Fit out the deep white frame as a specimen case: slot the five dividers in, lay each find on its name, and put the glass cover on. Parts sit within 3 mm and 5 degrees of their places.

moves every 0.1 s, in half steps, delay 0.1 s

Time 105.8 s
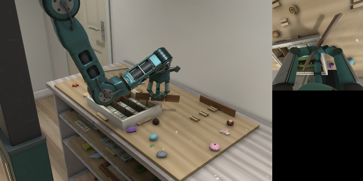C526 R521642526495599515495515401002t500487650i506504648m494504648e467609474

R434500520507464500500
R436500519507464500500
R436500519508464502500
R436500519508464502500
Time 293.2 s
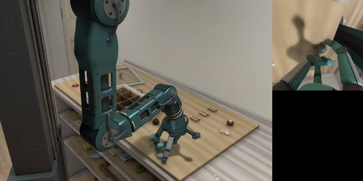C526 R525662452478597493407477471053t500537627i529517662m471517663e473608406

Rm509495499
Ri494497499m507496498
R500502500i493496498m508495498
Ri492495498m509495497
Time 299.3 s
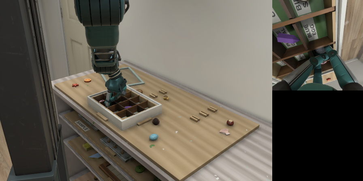C526 R468661536477597502403477511037t500529639i522513663m478513663e471580475

Rt500498500i508504501m492504501
hold
Rt500498500i508504501m492504501
Rt500498500i508505500m492505500
Rt500498500i508505500m492505500
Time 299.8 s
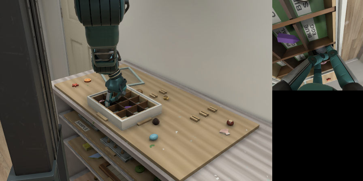C526 R469661536477597502403477511045t500527639i528516664m473516664e471580474

Rt500497500
Ri505503500m494503500
Rt500497500i504502500m495503500
Rt500497500i503502500m496502500
Rm497502500
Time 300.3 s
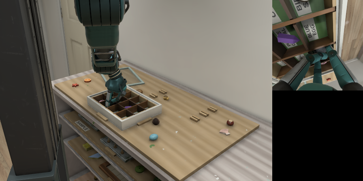C526 R469661536477597502403477511042t500523639i528516664m472516664e471580475

Rt500497499
Rt500497499i503502500
Ri502501500m498501500
R503496501t500501498
R503492501t500502497i502501500
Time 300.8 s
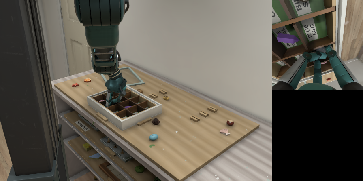C526 R468661536477597502403477511038t500520638i527516664m473515664e471580475

R502486499t500500499m498501500
R500480500i502501500
R500478500m498501500
R500474500i502501500m498501500
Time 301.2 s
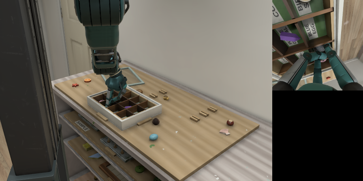C526 R469658536477597502403477511035t500520636i526515664m476514664e471581473

R500472500t500500499
R500472500i502501500m498501500
R499484498t500501499
Rt500501498i502501500m498501500
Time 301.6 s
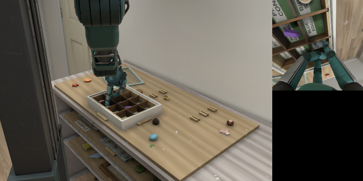C526 R469652536477597503403477511032t500520635i523513664m478513663e472582472

R500500500t500502498m498501500
Ri502501500
Rt500502498i502501500m498501500
Rm498501500
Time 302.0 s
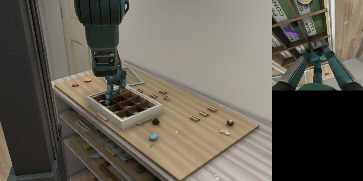C526 R469651536477597502403477511028t500522634i521512663m482511663e472583472

R500492500t500504491i507504501m493504501
R500478500t500504490i507504501m493504501
R501470497t500504489i507504501
R500472500t500503489i507504501m493504501
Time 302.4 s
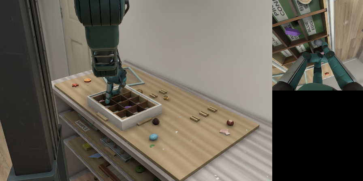C526 R469649536477597502403477511031t500526625i522512663m482510663e472583472

R500480500t500502488i507504501m493504501
Rt500502488i507504500m493504501
Rt500501492i507504500m493504501
Ri507504500m493504501
